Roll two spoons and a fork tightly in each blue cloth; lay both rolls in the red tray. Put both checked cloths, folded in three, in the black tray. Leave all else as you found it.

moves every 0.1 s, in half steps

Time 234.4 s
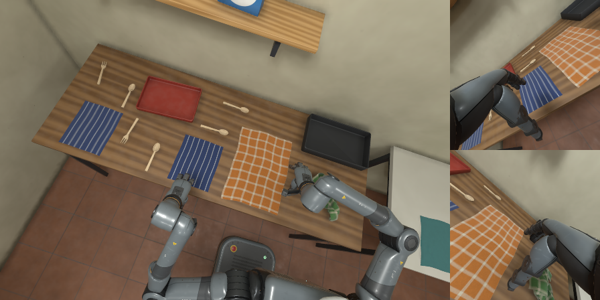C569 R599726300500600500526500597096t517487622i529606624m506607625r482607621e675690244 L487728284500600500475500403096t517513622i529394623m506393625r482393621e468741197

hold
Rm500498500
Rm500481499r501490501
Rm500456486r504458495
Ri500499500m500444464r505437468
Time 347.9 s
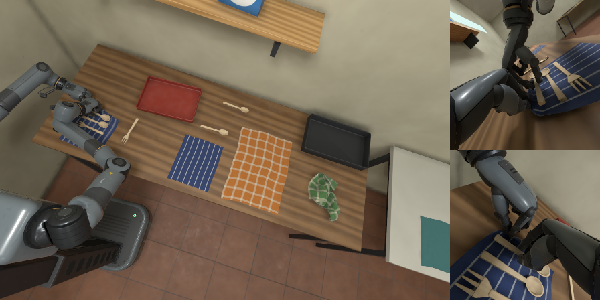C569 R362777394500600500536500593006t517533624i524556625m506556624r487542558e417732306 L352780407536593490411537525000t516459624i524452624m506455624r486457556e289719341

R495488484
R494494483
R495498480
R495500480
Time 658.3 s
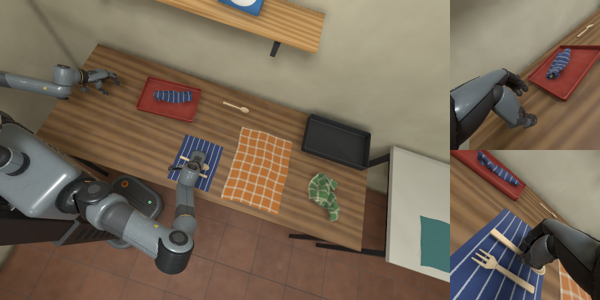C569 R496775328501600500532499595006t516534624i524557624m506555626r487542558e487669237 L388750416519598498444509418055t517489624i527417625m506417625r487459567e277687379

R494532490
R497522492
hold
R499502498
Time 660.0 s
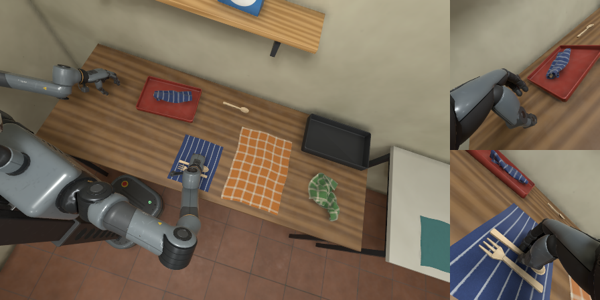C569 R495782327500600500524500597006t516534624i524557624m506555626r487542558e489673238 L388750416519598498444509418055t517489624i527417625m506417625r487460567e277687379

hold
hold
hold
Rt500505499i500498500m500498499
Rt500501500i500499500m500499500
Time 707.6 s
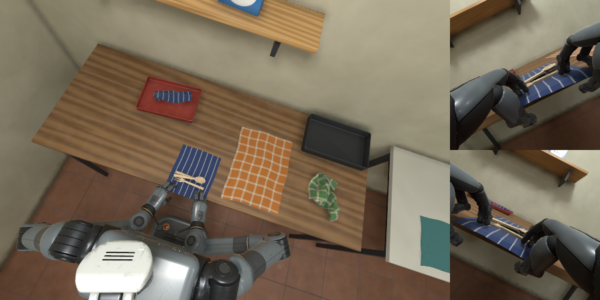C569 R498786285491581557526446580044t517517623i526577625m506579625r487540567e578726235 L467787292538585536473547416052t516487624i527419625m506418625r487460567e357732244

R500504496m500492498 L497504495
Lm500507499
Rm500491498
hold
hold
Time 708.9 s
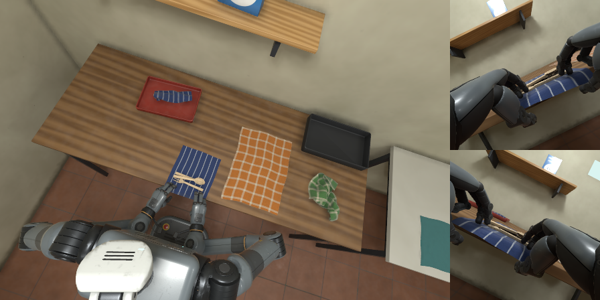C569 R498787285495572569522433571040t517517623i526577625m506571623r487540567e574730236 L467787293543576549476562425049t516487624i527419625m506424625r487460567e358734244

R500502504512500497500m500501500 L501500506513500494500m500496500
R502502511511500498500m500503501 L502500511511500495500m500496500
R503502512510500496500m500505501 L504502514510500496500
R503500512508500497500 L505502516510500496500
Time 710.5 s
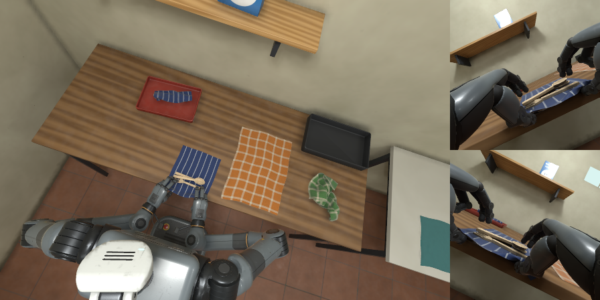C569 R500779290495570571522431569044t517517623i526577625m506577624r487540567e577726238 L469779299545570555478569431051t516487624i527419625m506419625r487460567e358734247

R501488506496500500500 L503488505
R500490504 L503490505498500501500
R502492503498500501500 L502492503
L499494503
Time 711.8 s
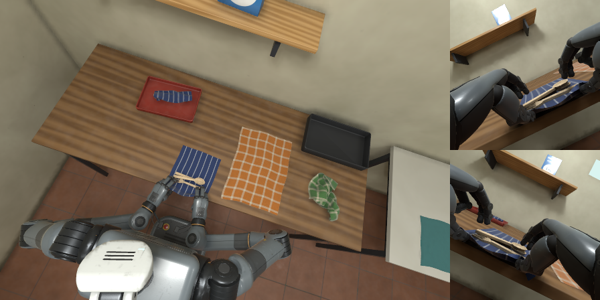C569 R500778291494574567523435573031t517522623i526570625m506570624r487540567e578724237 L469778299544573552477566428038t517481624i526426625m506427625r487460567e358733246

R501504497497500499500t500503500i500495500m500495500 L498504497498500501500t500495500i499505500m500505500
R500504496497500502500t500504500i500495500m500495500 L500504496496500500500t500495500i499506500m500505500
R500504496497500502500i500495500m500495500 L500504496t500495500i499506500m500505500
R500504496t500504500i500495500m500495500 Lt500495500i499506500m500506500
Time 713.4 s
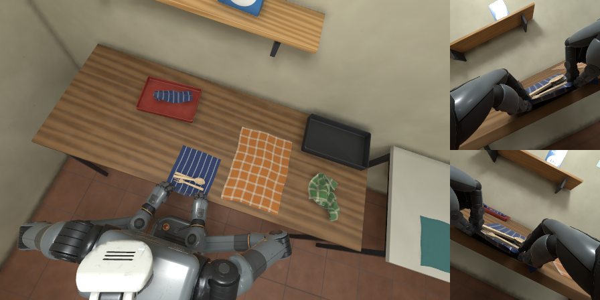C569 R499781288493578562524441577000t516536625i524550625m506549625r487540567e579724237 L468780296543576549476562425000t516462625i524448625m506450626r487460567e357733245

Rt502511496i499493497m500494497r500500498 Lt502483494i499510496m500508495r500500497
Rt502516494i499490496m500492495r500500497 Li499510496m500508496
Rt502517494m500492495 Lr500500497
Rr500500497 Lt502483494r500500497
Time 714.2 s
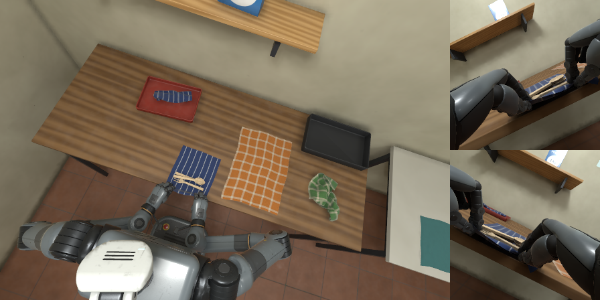C569 R499781288493578562524441577000t515537624i524549625m506548625r487540561e579724237 L468781296543576549476562425000t516461624i524449625m506451625r487459560e357733245

R500500500498500501500r500501497 L500500500497500499500r500499497
R499496503495500503500 L501498502494500501500
R501490506490500504500r500501498 L501494506490500504500
R504486510486500504500r500501499 L504490510484500505500r500499499e499496506
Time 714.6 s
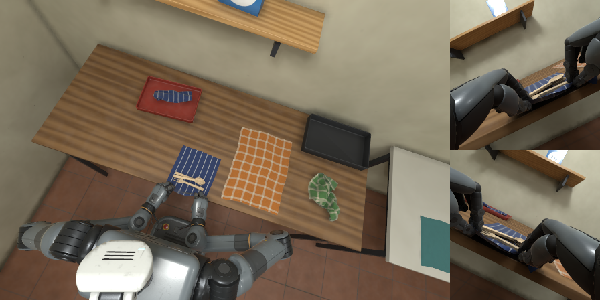C569 R499780289491580559525444579000t515537624i524549625m506548625r487541558e580723237 L468780297542578546475559423000t516461624i524449625m506451625r487458557e357732245

R505482511482500504500r500501499 L504488514480500505500
R503480512480500505500r500501499 L505488516478500506500
R503480512478500506500r500501499 L504488514479500508500r500499500
R503482512478500506500 L504488514479500508500
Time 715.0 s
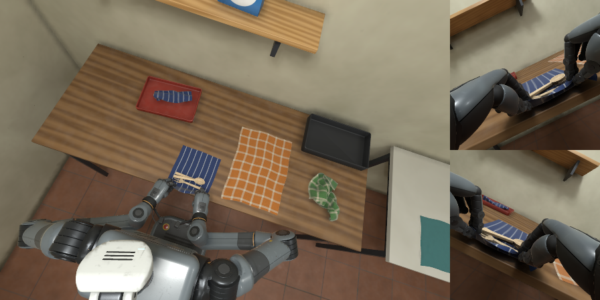C569 R500776291488588547527458586000t515537624i524550625m506548625r486542557e583717236 L469778300538586533473545415000t516461624i524449625m506451625r486458556e358732247

R503486512478500506500e514466508 L505490516478500506500
R505488516478500506500 L505492516478500506500
R505492516478500506500 L505494516478500506500
R505492516478500506500 L504494514478500506500
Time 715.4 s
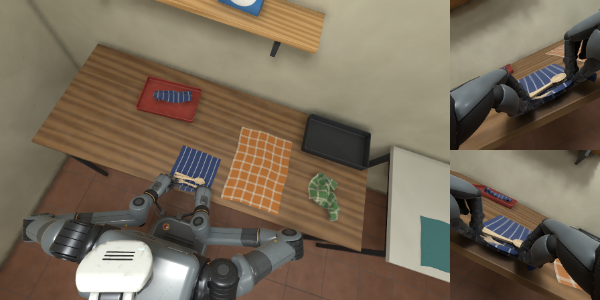C569 R500774293484593533529472592000t515537624i524550625m506548625r486543556e585710238 L470777302534592521471531409000t516461624i524449625m506451625r486457556e359733253

R505492516478500506500 L506494513478500506500
R505492516479500508500 L507494515479500508500
R505494516478500506500 L506496517479500508500
R505496516478500506500e506466513 L505496516478500506500
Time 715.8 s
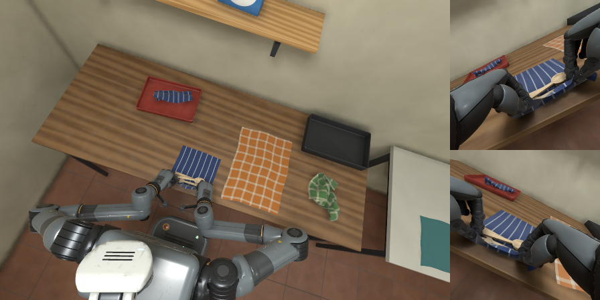C569 R501773297478596516530491595000t516538624i524550625m506549625r486543556e587704239 L471776306528596504470513405000t516461624i524449625m506451625r486457556e362734261

R506496517478500506500 L505496516478500506500
R507496519478500506500 L505498516478502506500e513494548
R506498517478500506500 L506498517476502508500
R507500519478500506500 L506500517477500509500
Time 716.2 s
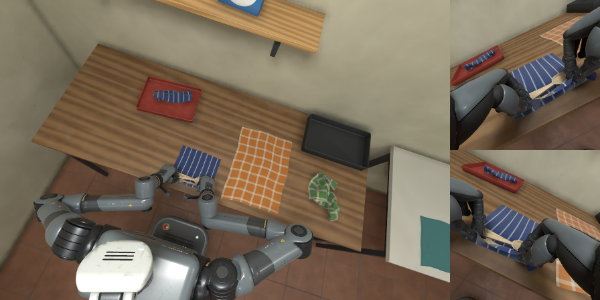C569 R502772299474596502530506595000t516538624i524550625m506549625r486543556e588697241 L472775308524596490469498405000t516461624i524449625m506451625r486457556e365733270

R507500519478500506500 L506500517479500508500
R506498517478500506500 L506500517478500506500
R506500517478500506500 L506500517478500506500
R506500517478500506500 L506500517478500506500
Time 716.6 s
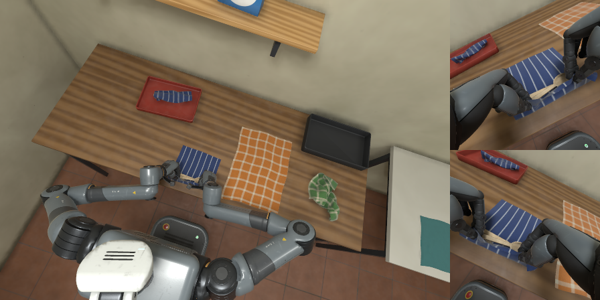C569 R504772303468594485530525592000t516538624i524550625m506549625r486543556e587692244 L473775312518594472470478407000t516461624i524449625m506451625r486457556e369733278

R507500519478500506500e494470520 L506500517478500506500
R505500520478500506500 L506502517478500506500
R505502520478500506500 L505502520479500508500
R505504520478500506500 L505502520479500508500
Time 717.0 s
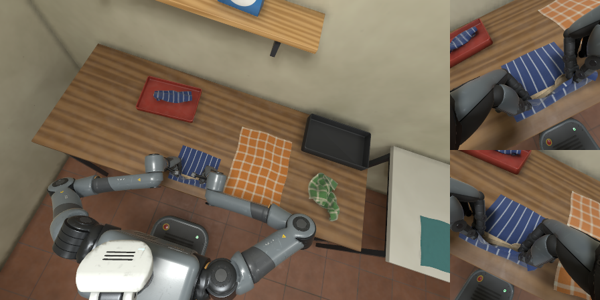C569 R505772306464589472528539587000t516538624i524550625m506549625r486543556e585687249 L474775315514590458472463411000t516461624i524449625m506451625r486457556e375732285

R507506519478500506500 L507502519478502506500
R507506519478500506500 L507504519478500506500
R505506520478500506500 L505504520478500506500
R505506520478500506500 L505504520480500505500
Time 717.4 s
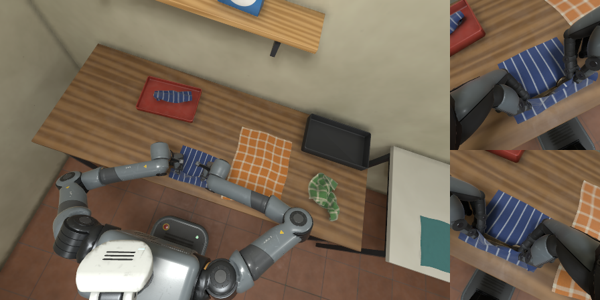C569 R506773311459580456525556579000t516538624i524550625m506549625r486543556e582686254 L476776319509581442474446420000t516461624i524449625m506451625r486457556e381732291

R507508519478500506500 L505504520481500507500
R507508519480500505500 L506506517479500508500
R506510517483500506500 L507506519478500506500
R505512516486500504500 L507508519482500504500
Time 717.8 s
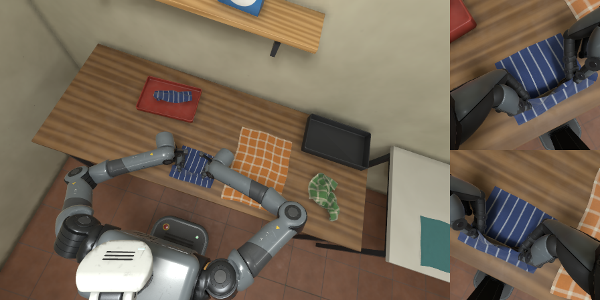C569 R507775314455571446522568570000t516538624i524550625m506549625r486543556e579688259 L477777322505573432477434428000t516460624i524449625m506451625r486457556e388731296

R505514516488500503500 L505508520484500505500
R504512514488500503500 L506508517487500506500
R503510512490500504500 L504506514489500505500
R504508510494500501500 L504504510492500503500
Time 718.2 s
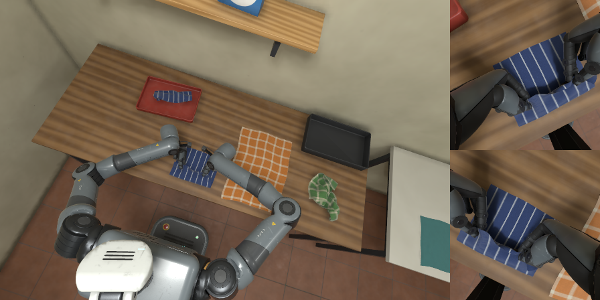C569 R508777317453564439520575563000t516538624i524550625m506549625r486543556e575691263 L478778326503564423480425437000t516460624i524449625m506451625r486457556e394731299

R503504505496500500500 L501502506496500500500
hold
R500500500 L500500500
hold
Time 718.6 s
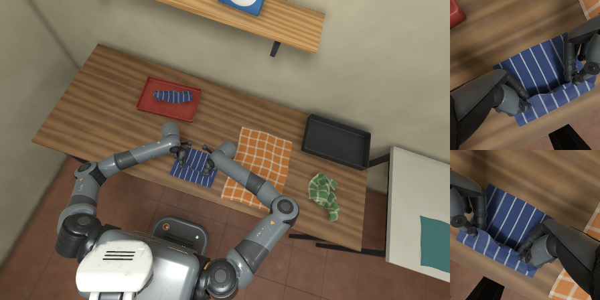C569 R508778318453562437520577561000t516538624i524550625m506549625r486543556e575692264 L478779327502562422480424439000t516460624i524449625m506451625r486457556e395730300

hold
hold
hold
hold
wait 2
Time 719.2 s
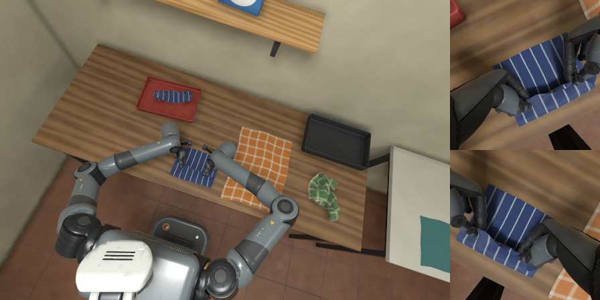C569 R508778318453562437520576561000t516538624i524550625m506549625r486543556e575692264 L478779327502562422480424439000t516460624i524449625m506451625r486457556e395730300

hold
hold
hold
hold
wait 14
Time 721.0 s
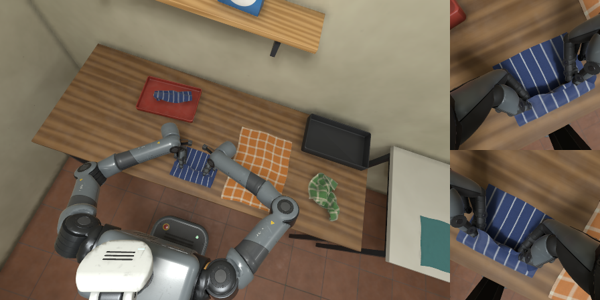C569 R508778318453562437520576561000t516538624i524550625m506549625r486543556e575692264 L478779327502562422480424439000t516460624i524449625m506451625r486457556e395730300

hold
hold
hold
hold
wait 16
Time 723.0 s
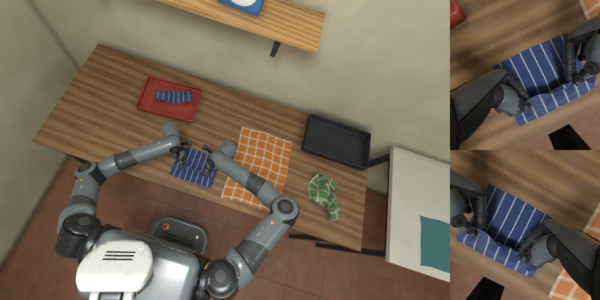C569 R508778318453562438520576561000t516538624i524550625m506549625r486543556e575692264 L478779327502562422480424439000t516460624i524449625m506451625r486457556e395730300

hold
hold
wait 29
R501500502498500501500 L499500503498500501500
R503500505 L500500504
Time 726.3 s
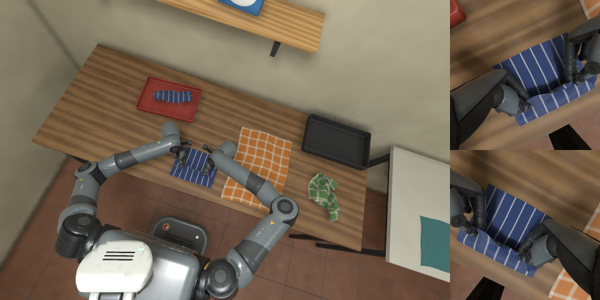C569 R509778318453562437519577561000t516538624i524550625m506549625r486543556e574692264 L478779327502562421481423439000t516460624i524449625m506451625r486457556e395730300

R504502510498500501500 L503502508498500501500
R505502511496500500500e490496511 L504504510497500502500
R505502511496500500500 L502502511496500500500
R506502513497500502500 L502502511496500500500
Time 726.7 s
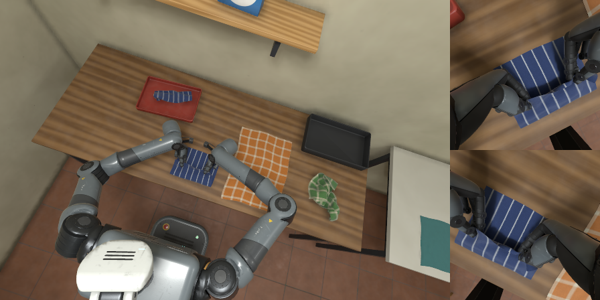C569 R510778321452560436519579559000t516538624i524550625m506549625r486543556e573692266 L479779329502560420481421441000t516460624i524449625m506451625r486457556e397730301

R506504513497500502500 L504502510496500500500
R505504511496500500500 L504504510497500502500
R505504511496500500500 L504504510497500502500
R506506513497500502500 L501504509497500502500
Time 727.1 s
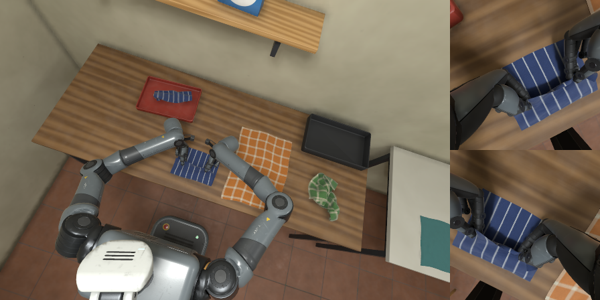C569 R511779323452558434518580557000t516538624i524550625m506549625r486543556e571693268 L479780331501558418482420443000t516460624i524449625m506451625r486457556e400729302

R505506511497500502500 L501504509496500500500
R504506510496500500500 L503506508496500500500
R505506508496500500500 L504504507497500502500
R505506508 L501504506497500502500
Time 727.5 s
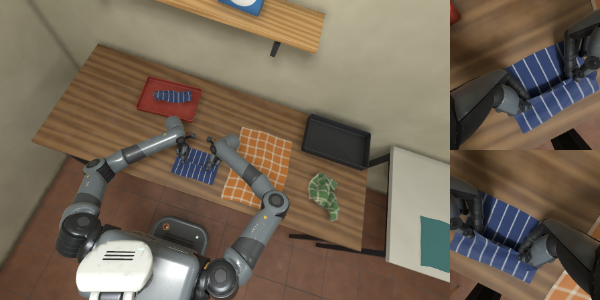C569 R512780325451555432517582554000t516538624i524550625m506549625r486543556e568695269 L480781333500555416483418446000t516460624i524449625m506451625r486457556e403729303

R503504508498500501500 L501502506
hold
R500502500 L500502500
hold
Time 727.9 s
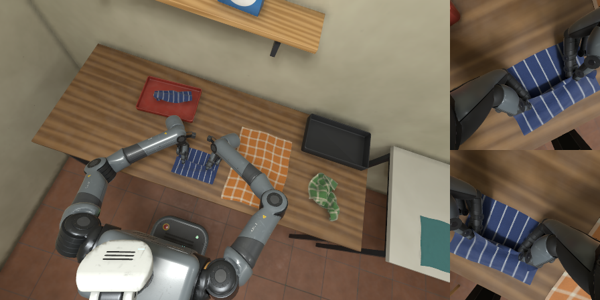C569 R512781326451554432517583554000t516538624i524550625m506549625r486543556e567696270 L480781334500554416483417446000t516460624i524449625m506451625r486457556e404729304

L500500500
R500500500
hold
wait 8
R500498500t503515495 L500498500
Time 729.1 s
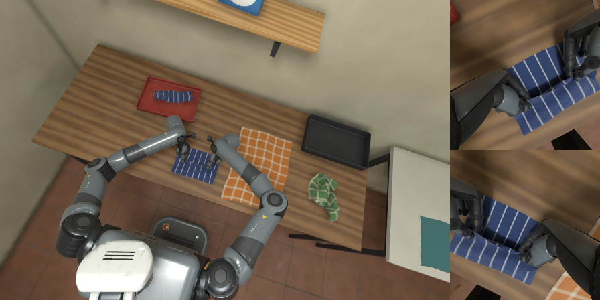C569 R512781326451554432517583554000t516538624i524550625m506549625r486543556e567696270 L480781334500554416483417446000t516460624i524449625m506451625r486457556e404729304

R500496500t502510496i500496498m500498497r500499502 L500496500t501490496i500505498m500502497r500501502
R500494500t501499499i501506500m500508499r500499505 L500494500t501502499i501495500m500493499r500503506
R500492500t501492500i501512501m500514500r500498509 L500494500t500509500i501488500m500486500r500501507
R501494502t501490500i501512499m500515500r500499508 L500494500t500511500i501486500m500486500r500501506
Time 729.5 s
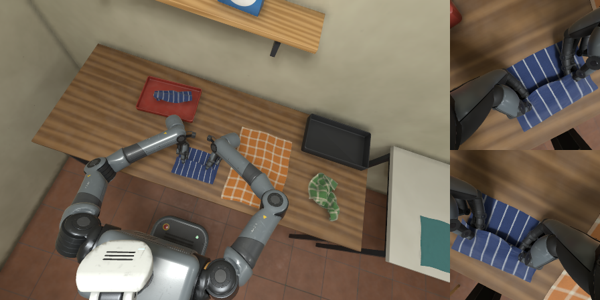C569 R512780326451554432517583554001t516537623i524555625m506554624r487541561e567696270 L480780334500554416483417446000t517462623i524445625m506446624r487459562e404728304

R502496503i501510500m500513501 L500496504i501490499m500487500r500501505
R504500510t500497500m500511501r500500502 L502500511i500496500m500489501
R505504516i500502500m500510501 L504502514m500490501
R507506519m500509502 L504504518i500501500m500490502r500500501
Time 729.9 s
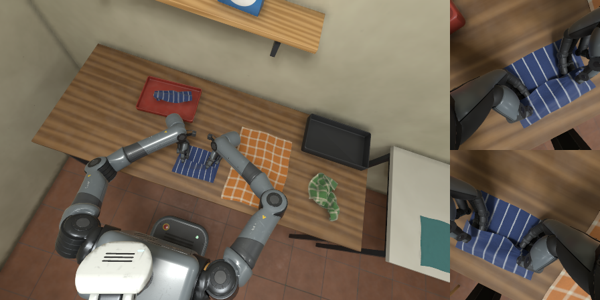C569 R512779328451555432517582554017t517529623i525564625m506561622r487541566e567696271 L480779336500555416483418446017t516471623i525435625m506438622r487460566e405728305

R508506521m500510502 L505504520i500501500
R506504522m500510503 L505504523m500491503
R506502522m500510503 L505502523m500491503
R505504516498500501500m500510503 Lm500491503
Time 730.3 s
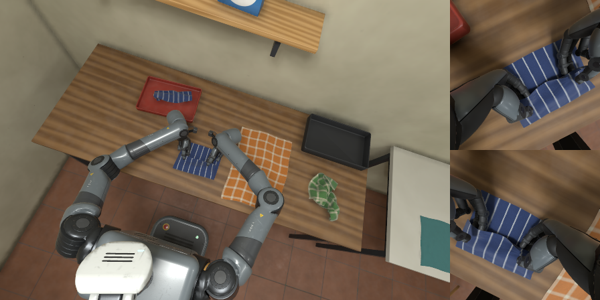C569 R514778332451555432517583554018t517530623i525564624m506564623r487541566e564696272 L481778340500555416483417446019t516471623i525436625m506436624r487460567e408726307

Rm500510503 L501504506m500492503
hold
Rm500510503
R501506502m500509503
Rt500496500i500503500m500512502 Lt500503500i500497500m500490502
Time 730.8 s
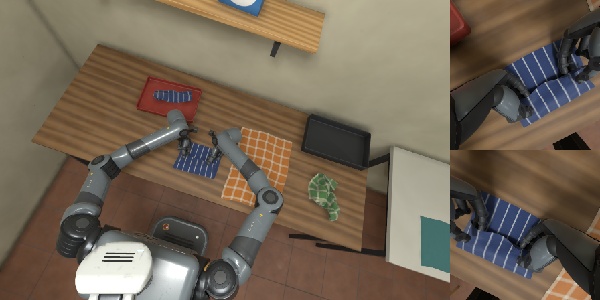C569 R514778332451554432517583554019t517530623i525564624m506565625r487541566e564697273 L481778340500555416483418446019t516471623i525436625m506435625r487460567e409726307

R501502502503500498500t500491500i501509500m500519501 L501502502503500498500t500509500i501491500m500483501
R501498502510500496500t500486500i501514500m500527500 L500498500508500497500t500514500i501486500m500476500
R501492502516500495500t500483500i502517500m500533499 L500492500514500496500t500517500i502483500m500470498
R500490500520500495500t500482500i502518500m500538497 L498490501519500493500t500518500i502482500m500465497
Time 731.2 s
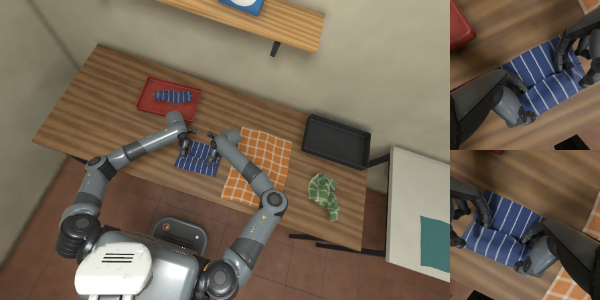C569 R513776332453562437520577561051t517514624i527581625m506583624r487541566e567694271 L482776339502562421481423439051t516486624i527420625m506418624r487460567e406726306

R502490499520500495500t500481500i502518500m500540494e528472480 L499488498521500492500t500518500i502482500m500462494
R501490497520500495500t500485500i501514500m500536492 L498488497522500494500t500515500i501486500m500466493
R499490494522500494500m500528493 L500490496522500494500m500474494
R498494489522500494500m500519496 L497494492522500494500m500484497
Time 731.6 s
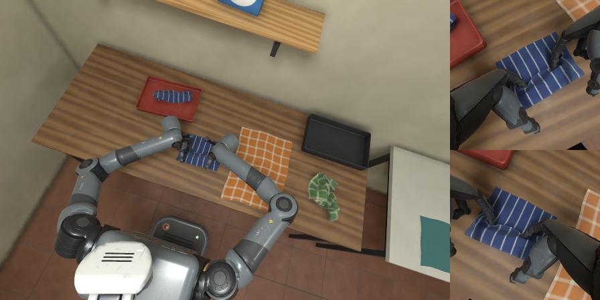C569 R513773331457574448524564573093t517497624i528597625m506615619r487541566e573688266 L482773339505574433477436427093t516504624i528403625m506385619r487460567e398727303

R498494489522500494500m500510499 L496494490522500494500m500492500
R497492488522500494500 L498492489522500494500m500501502e465502486
R495488484522500494500m500488505 L497490488522500494500m500515505e467500488
R494488483522500494500m500479506 L498488485522500494500m500520505
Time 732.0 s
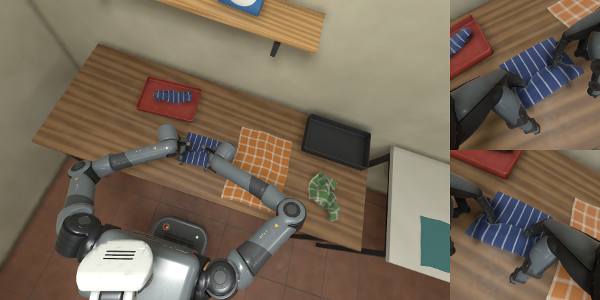C569 R512771329462584461527550582094t517496624i528597625m506616621r487541566e578685261 L481772337509584447474450417091t516504624i528403625m506389622r487460567e390728300

R494490483522500494500m500479505 L498490485522500494500m500517504
R494492483522500494500m500487502 L498492485522500494500
R494494483524500492500m500494501e514498482 L498492485522500494500
R494494483523500491500 L498494485522500494500
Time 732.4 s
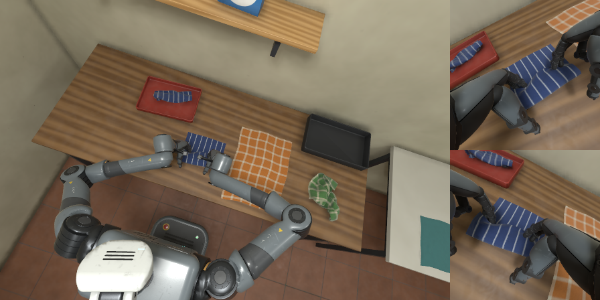C569 R511770326467591477529533590085t517496624i528597625m506598624r487541566e581684256 L481770334513591461472466410085t516504624i528403625m506402625r487460567e384729296

R494494483521500492500 L496494482524500492500m500501500
R493496481522500494500 L495496480524500492500
R494500478522498494500 L496498479522500494500
R494502475522498494500 L495500477522500494500
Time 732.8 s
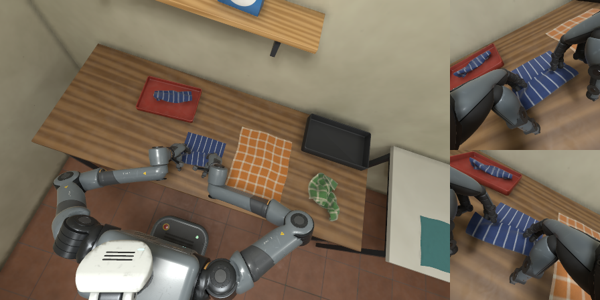C569 R510769322473596492530517594085t517496624i528597625m506598625r487541566e584687251 L480769331518596478470484406085t516504624i528403625m506402625r487460567e378731290

R492504476524500492500 L496502474522500494500
R492504476524500492500 L494504475522500494500
R494504478520500495500 L495504480519500493500
R494504483517500497500 L496502482516500495500
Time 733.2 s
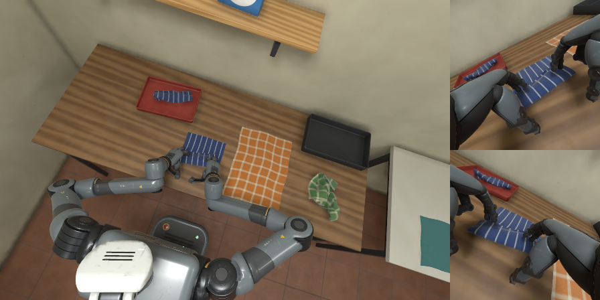C569 R509770318477597506530502595085t517496624i528597625m506598625r487541566e586693247 L479770327522597491469498405085t516504624i528403625m506402625r487460567e374733283

R495504489512500497500 L498502485511500495500
R497502492508500497500 L499502491508500497500
hold
L500502500502500499500
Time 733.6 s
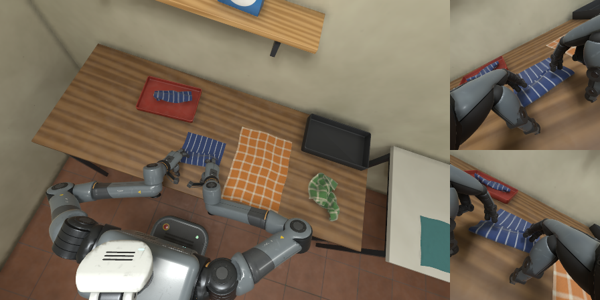C569 R508770317479597512530495595085t517496624i528597625m506598625r487541566e586695245 L479770325524597497469505405085t516504624i528403625m506402625r487460567e372734280

R500500500
hold
hold
hold
R500500504t500505500i499494500m500495500e500492504 L502500503t501495500i500505500m500505500
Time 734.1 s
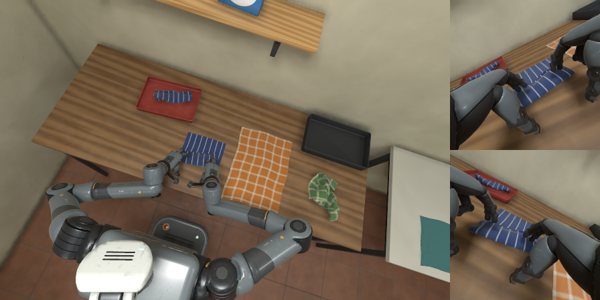C569 R508770317479597512530495595085t517496624i528597625m506598625r487541566e586695245 L479770325525597498469506405085t516504624i528403625m506402625r487460567e372734279

R504502510502496499500t500511500i499488500m500489500 L503500508500498500500t501489500i499510500m500511500
R505502516502494499500t500511500i499488500m500488500 L505502511502496499500t500489500i499511500m500512500
R504502518503494501500t500502500i500499500m500499500 L507504515502496499500t500493500i500505500m500506500
R505502520503494501500t500506500i500497500m500497500r500500498 L508504516502496499500t500496500r500500499
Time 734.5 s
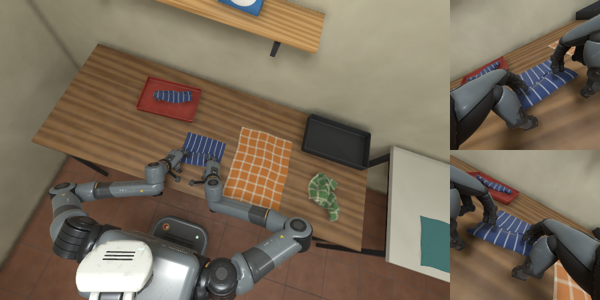C569 R509771320479597512527494596064t517506624i527586625m506587625r487541566e586694246 L480771327525597499471506404063t517493624i527413625m506414625r487460567e373735280

R505504520502494499500t500503500i500498500m500497500r500500501 L508502516503494501500t500499500i500501500m500502500r500499500
R504502521502492499500t500502500i500497500m500497500r500499500 L508502516503494501500t500497500i500504500m500503500
R504502521503492501500m500498500r500500501 L508502516502496499500
R505502520503494501500t500502500i500499500 L505504516502496499500i500499500m500501500
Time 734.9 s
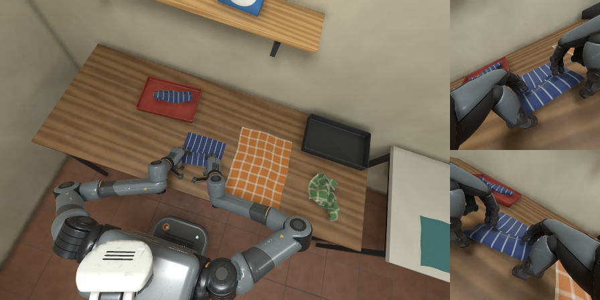C569 R510771325478597513521492597060t517508624i527585625m506585625r487540566e586694247 L482771331525597501475508403057t517490624i527416625m506416625r487459567e376736281

R505502520502494499500t500506500i500497500m500497500r500500498 L507504515502494499500t500494500i500501500m500503500r500500498e510502508
R505502520502492499500t500501500i500499500m500499500r500500501 L507506515503494501500t500499500m500501500r500501500
R505504520503492501500i500501500r500500501 L507508515504496500500t500496500i500504500m500503500r500500499
R504508518503492501500m500501500 L504512514502496499500t500502500i500501500m500499500r500500501
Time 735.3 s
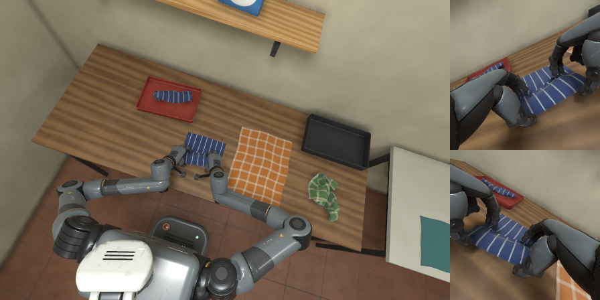C569 R512772329478597513516490598057t517510624i527584625m506584625r487540567e585694247 L483773335525597504479510403052t517487624i527418625m506418625r487460566e379737282

R505512516502492499500 L504514510502496499500
R504514514e495504508 L503514508
R504518510e495504508 L503518505
R503520508 L502518503
